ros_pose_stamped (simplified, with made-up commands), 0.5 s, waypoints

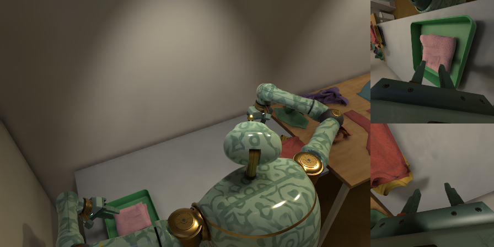R 481 -332 210, 5 17 -98, 15 97 17, 60. L 426 424 111, -7 -66 -75, 22 72 -66, 33. Base. Camera -336 409 1152, 70 -32 -64, -45 -89 -6
right_pose: {position: {x: 0.4814, y: -0.3318, z: 0.2105}, orientation: {x: 0.079, y: 0.993, z: 0.085, w: 0.019}}
right_gripper: {position: 0.0603}
left_pose: {position: {x: 0.4263, y: 0.4242, z: 0.1107}, orientation: {x: 0.113, y: 0.927, z: -0.357, w: 0.008}}
left_gripper: {position: 0.0330}
base: {forward: 0.0000, left: 0.0000, turn_left: 0.000}

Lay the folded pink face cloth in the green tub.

right_pose: {position: {x: 0.4815, y: -0.3320, z: 0.2105}, orientation: {x: 0.079, y: 0.993, z: 0.085, w: 0.019}}
left_pose: {position: {x: 0.4257, y: 0.4191, z: 0.1283}, orientation: {x: 0.106, y: 0.937, z: -0.332, w: 0.009}}
left_gripper: {position: 0.0496}
base: {forward: 0.0000, left: -0.0001, turn_left: 0.000}
